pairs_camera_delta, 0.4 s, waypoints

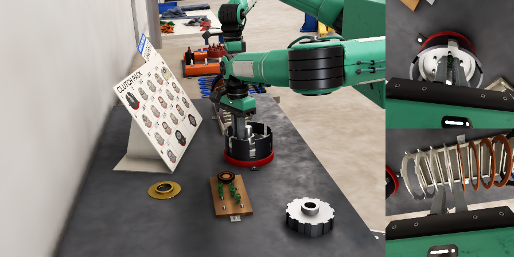R 148 -198 1476, 8 92 38, -4 -38 92, 16. L 138 16 1229, 8 92 39, -54 -29 79, 11. Camera 1450, -7 -92 -39

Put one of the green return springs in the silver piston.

R: position x=+0 y=+0 z=+1 rotation rx=+0.4 ry=-0.6 rz=+0.0 | L: position x=+0 y=+11 z=+4 rotation rx=-0.3 ry=-0.2 rz=-0.1 grip=-11
